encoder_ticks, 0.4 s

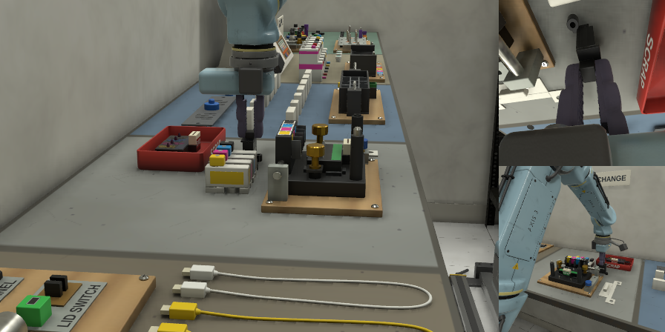R joints 9 25 1 102 -17 62 -115, 543 -70 906, 0 0 -100, 100 0 0, 11. Torso joints 399. Base. Camera 406 961 1141, 13 -95 -27, -99 -14 -1
2146,2334,2055,3207,1853,2756,744,11,399,0,0,2048

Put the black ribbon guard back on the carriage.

2147,2312,2056,3179,1834,2815,725,0,399,0,0,2048
